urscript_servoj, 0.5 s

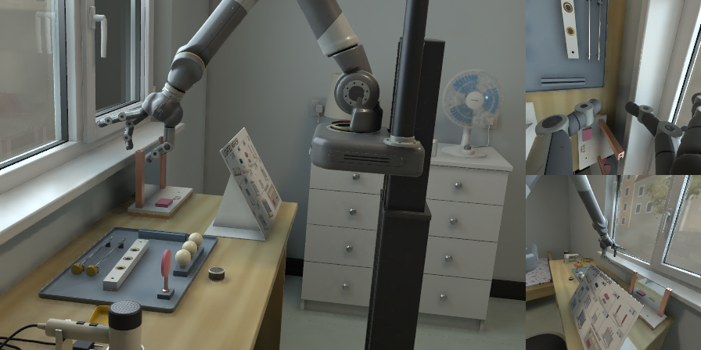R joints 1 24 7 119 -19 10 16, 649 53 270, 47 5 -88, 88 2 47, 42, tips 0 -34 176, 30 124 157, 0 31 178, -30 125 157. Torso joints 833. Base. Camera 85 1724 653, 12 -96 -25, -99 -14 5
servoj([0.0184, 0.4231, 0.1213, 2.0825, -0.3243, 0.1734, 0.2749])
rq_move(185)
set_thumb([0.000, -0.034, 0.176])
set_index([0.030, 0.124, 0.157])
set_middle([0.000, 0.031, 0.178])
set_ring([-0.030, 0.125, 0.157])
set_torso([0.833])
set_base([0.000, 0.000, 0.0000])

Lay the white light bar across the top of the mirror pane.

servoj([-0.2564, 0.5134, 0.0840, 1.8740, -0.3809, 0.5927, 0.3095])
rq_move(186)
set_ring([-0.030, 0.124, 0.157])
set_base([0.000, 0.000, 0.0003])
